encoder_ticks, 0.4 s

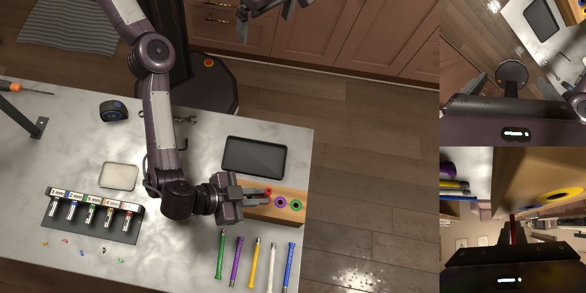R joints 60 -6 71 36 -56 -85 130, 723 -166 98, 38 81 -44, -91 42 0, 11. L joints 130 15 -104 96 -84 38 168, 443 24 289, 0 0 -100, 0 -100 0, 110. Torso joints 703. Camera 836 -359 891, -32 21 -92, 56 83 0
2728,1984,2857,2461,1406,1076,3528,11,3531,2219,862,3135,1095,2482,3956,110,703

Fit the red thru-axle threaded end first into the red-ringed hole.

2726,1983,2855,2462,1407,1075,3529,40,3531,2219,863,3136,1094,2482,3957,110,703
